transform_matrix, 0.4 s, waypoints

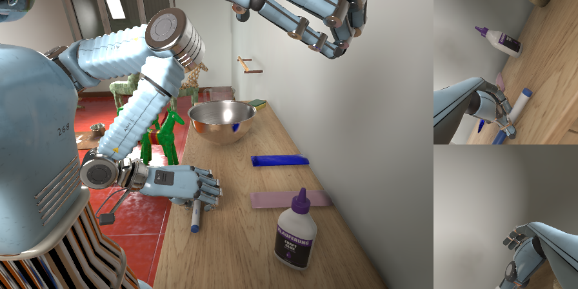R 554 -87 424, 36 69 -63, 81 -56 -14, 108, tips 16 23 126, 25 155 127, 7 155 127, -11 156 122, -28 156 103. L 402 28 17, 9 41 -91, -100 3 -9, 32, tips 16 -65 127, 24 -113 127, 6 -114 127, -11 -115 122, -28 -118 106. Camera 461 -410 426, -1 88 -48, 100 -1 -4
right matrix: 0.452 0.814 0.363 0.554 0.461 -0.562 0.687 -0.087 0.764 -0.143 -0.630 0.424; gripper: 0.108; thumb: 0.016 0.023 0.126; index: 0.025 0.155 0.127; middle: 0.007 0.155 0.127; ring: -0.011 0.156 0.122; little: -0.028 0.156 0.103
left matrix: 0.004 -0.996 0.092 0.402 -0.913 0.034 0.408 0.028 -0.409 -0.085 -0.909 0.017; gripper: 0.032; thumb: 0.016 -0.065 0.127; index: 0.024 -0.113 0.127; middle: 0.006 -0.114 0.127; ring: -0.011 -0.115 0.122; little: -0.028 -0.118 0.106

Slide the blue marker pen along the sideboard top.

right matrix: 0.453 0.814 0.364 0.555 0.461 -0.563 0.686 -0.087 0.763 -0.143 -0.630 0.423
left matrix: -0.001 -0.996 0.084 0.401 -0.912 0.035 0.408 0.029 -0.409 -0.077 -0.909 0.014; gripper: 0.012; thumb: 0.016 -0.075 0.127; index: 0.025 -0.106 0.127; middle: 0.006 -0.107 0.127; ring: -0.011 -0.104 0.122; little: -0.028 -0.108 0.106
